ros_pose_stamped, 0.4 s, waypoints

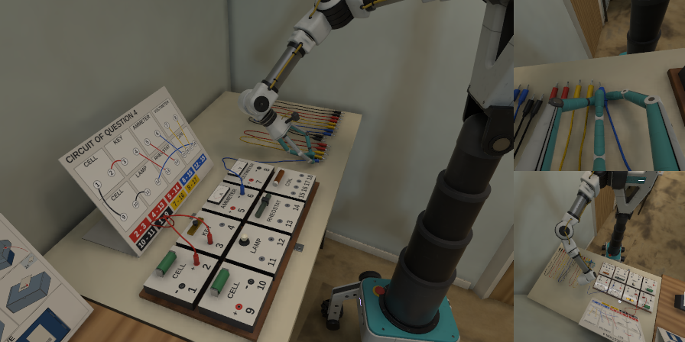R 370 -269 8, -71 -3 -70, 50 69 -53, 14, tips 0 0 197, 15 11 197, 18 -10 178. Base. Camera 444 753 711, 9 -79 -60, -99 -12 0
pose: {position: {x: 0.3705, y: -0.2691, z: 0.0078}, orientation: {x: -0.361, y: -0.849, z: 0.164, w: 0.350}}
gripper: {position: 0.0138}
thumb: {thumb_x: 0.0000, thumb_y: -0.0005, thumb_z: 0.1973}
index: {index_x: 0.0154, index_y: 0.0106, index_z: 0.1969}
middle: {middle_x: 0.0180, middle_y: -0.0104, middle_z: 0.1782}
base: {forward: 0.0000, left: 0.0000, turn_left: 0.000}

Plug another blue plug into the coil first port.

pose: {position: {x: 0.3717, y: -0.2628, z: 0.0348}, orientation: {x: -0.365, y: -0.851, z: 0.161, w: 0.340}}
gripper: {position: 0.0008}
thumb: {thumb_x: 0.0000, thumb_y: 0.0114, thumb_z: 0.1927}
index: {index_x: 0.0004, index_y: -0.0004, index_z: 0.1910}
middle: {middle_x: 0.0179, middle_y: -0.0104, middle_z: 0.1784}
base: {forward: 0.0000, left: -0.0001, turn_left: 0.000}
